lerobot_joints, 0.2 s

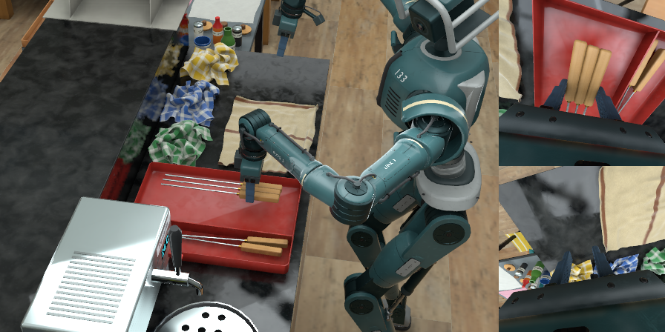R joints 114 53 -98 111 99 -90 57, 449 -223 155, 18 0 -98, 0 100 0, 39. L joints 93 60 -87 102 92 -94 42, 462 302 73, 2 0 -100, 1 100 0, 53. Torso joints 416. Base. Camera 290 1627 1359, 10 -74 -67, -99 -14 1
{"right_j1.pos": 114.3, "right_j2.pos": 53.0, "right_j3.pos": -97.7, "right_j4.pos": 110.7, "right_j5.pos": 99.0, "right_j6.pos": -90.4, "right_j7.pos": 57.3, "right_grip.pos": 35, "left_j1.pos": 93.2, "left_j2.pos": 60.0, "left_j3.pos": -86.9, "left_j4.pos": 102.0, "left_j5.pos": 91.8, "left_j6.pos": -94.5, "left_j7.pos": 41.5, "left_grip.pos": 48, "t1.pos": 416.2, "forward.pos": 0.0, "left.pos": 0.0, "turn_left.pos": 0.0}

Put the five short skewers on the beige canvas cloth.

{"right_j1.pos": 114.3, "right_j2.pos": 53.0, "right_j3.pos": -97.7, "right_j4.pos": 110.7, "right_j5.pos": 99.0, "right_j6.pos": -90.4, "right_j7.pos": 57.3, "right_grip.pos": 35, "left_j1.pos": 93.4, "left_j2.pos": 59.3, "left_j3.pos": -86.3, "left_j4.pos": 105.9, "left_j5.pos": 92.6, "left_j6.pos": -95.1, "left_j7.pos": 46.2, "left_grip.pos": 43, "t1.pos": 416.3, "forward.pos": 0.0, "left.pos": 0.0, "turn_left.pos": 0.0}
